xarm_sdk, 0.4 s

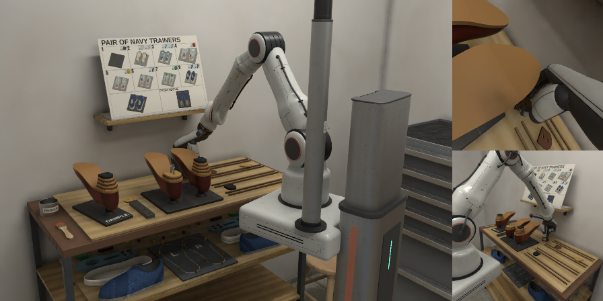R 688 -87 43, -1 -4 -100, 96 26 -2, 28, tips 22 47 176, 33 93 178, 9 99 179, -14 58 83, -31 58 75. Base. Camera -713 1256 717, 63 -72 -29, -75 -66 0
arm.set_servo_cartesian([688.3, -86.6, 43.4, -179.0, 1.8, 105.2])
arm.set_gripper_position(172)
arm.move_thumb(21.7, 47.2, 176.5)
arm.move_index(33.3, 92.9, 177.5)
arm.move_middle(9.0, 99.3, 178.6)
arm.move_ring(-13.9, 57.6, 82.8)
arm.move_little(-30.6, 57.9, 74.9)
base.move(0.0, 0.0, 0.0)

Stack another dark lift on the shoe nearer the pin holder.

arm.set_servo_cartesian([676.1, -89.6, 69.2, -178.2, 1.3, 100.5])
arm.set_gripper_position(80)
arm.move_thumb(22.2, 59.7, 172.8)
arm.move_index(32.7, 89.4, 176.7)
arm.move_middle(9.0, 91.3, 176.0)
arm.move_ring(-14.9, 60.0, 79.5)
arm.move_little(-30.8, 59.3, 71.9)
base.move(0.0, 0.1, 0.0)
